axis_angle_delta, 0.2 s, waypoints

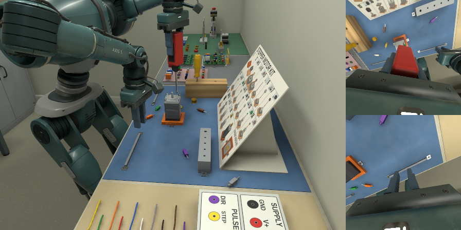R 327 -123 110, -1 -1 -100, 0 -100 1, 22. L 371 79 289, 0 -1 -100, -26 -97 1, 42. Base. Camera 713 -721 516, -36 80 -48, 92 39 -5

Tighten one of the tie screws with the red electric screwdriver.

right position: 0.0 0.0 0.0; rotation: -0.18 -0.80 0.57 0.2
left position: 0.1 0.0 -0.6; rotation: -1.00 0.05 0.06 0.3; gripper: 3.2
base: 0.0 0.0 0.0
